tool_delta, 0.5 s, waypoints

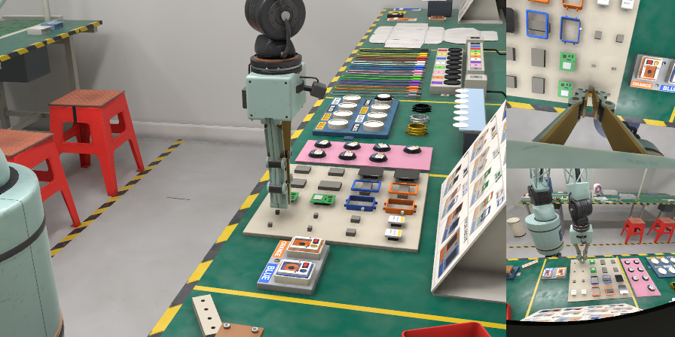R 31 521 1171, 0 100 0, -28 0 -96, 10. Camera 1371, -1 37 93, 100 4 0

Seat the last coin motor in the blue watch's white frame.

R534574477500500500498
